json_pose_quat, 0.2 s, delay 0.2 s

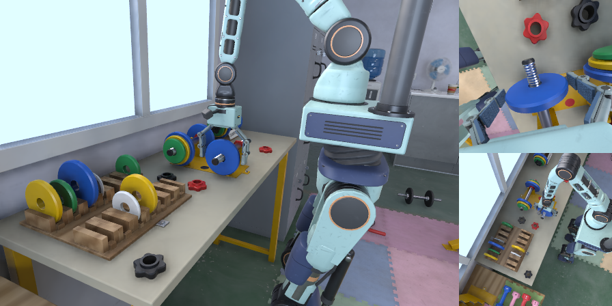R 358 -11 53, 0 -1 -100, 100 -4 0, 138. Base. Camera 25 828 377, 33 -89 -31, -93 -36 5
{"arm": {"position": [0.358, -0.011, 0.053], "rotation": [0.004, 0.721, 0.693, -0.007], "gripper": 0.138}, "base": [0.000, 0.000, 0.000]}

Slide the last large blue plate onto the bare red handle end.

{"arm": {"position": [0.357, -0.010, 0.060], "rotation": [0.003, 0.721, 0.693, -0.007]}}
